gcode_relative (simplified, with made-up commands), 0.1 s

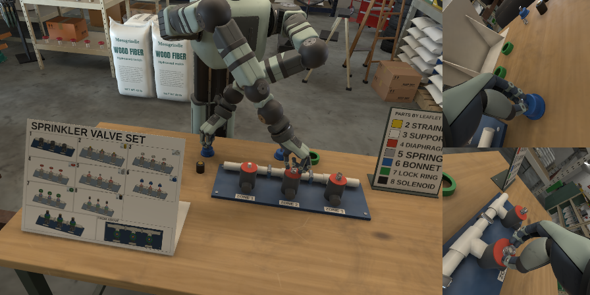R 552 33 106, -1 -1 -100, 63 78 -1, 24, tips 12 21 104, 20 58 105, 6 58 105, -8 34 53. L 276 -152 44, 0 -1 -100, -36 93 0, 4, tips 12 -30 104, 20 -47 106, 5 -47 105, -8 -34 53. Base. Camera 1171 -449 707, -76 30 -58, 33 94 4

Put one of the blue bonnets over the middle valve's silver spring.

T1 G91 G1 X0.0 Y0.3 Z3.6 A0.0 B0.0 C0.0 S24.5
T2 G91 G1 X0.0 Y0.0 Z0.0 A0.0 B0.0 C0.0 S0.0
T2 M100 (index) -0.2 1.1 -0.5
T2 M100 (ring) 0.0 0.0 -1.6
